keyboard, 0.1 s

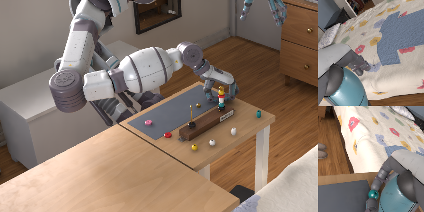R 163 1058 1725, 0 100 0, 100 0 1, 6, tips 24 41 133, 26 79 135, 9 54 91. L 329 789 1863, 0 100 0, -88 0 48, 119, tips 22 14 152, 30 -130 154, 6 -130 154. Camera 1058, -4 52 85, 100 7 0

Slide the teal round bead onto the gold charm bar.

R> r5 x1 middle 0 0 -1
